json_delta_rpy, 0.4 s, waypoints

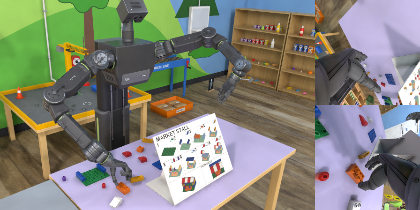R 453 -344 49, 42 -1 -91, 3 100 0, 46, tips 13 10 105, 20 68 105, 5 69 105, -8 34 56, -18 33 50. L 496 310 301, 2 -80 -60, 53 -50 69, 81, tips 13 10 103, 18 -89 104, 3 -90 105, -11 -90 102, -24 -88 86. Base. Camera 1355 -1003 865, -67 64 -37, 68 73 3

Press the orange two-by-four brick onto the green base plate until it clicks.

{"right": {"position": {"x": 0.6, "y": 1.4, "z": -29.9}, "rotation": {"roll": 0.0, "pitch": 0.1, "yaw": 0.5}, "grip": 0.56, "thumb": {"thumb_x": 0.0, "thumb_y": 0.1, "thumb_z": 0.0}, "index": {"index_x": 0.0, "index_y": -0.2, "index_z": 0.0}, "middle": {"middle_x": 0.0, "middle_y": -0.1, "middle_z": 0.0}, "ring": {"ring_x": -0.3, "ring_y": 0.0, "ring_z": -0.4}, "little": {"little_x": 0.3, "little_y": 0.1, "little_z": 0.1}}, "left": {"position": {"x": 0.0, "y": -0.2, "z": 0.0}, "index": {"index_x": 0.0, "index_y": 0.1, "index_z": 0.0}, "middle": {"middle_x": 0.0, "middle_y": 0.1, "middle_z": 0.0}}}
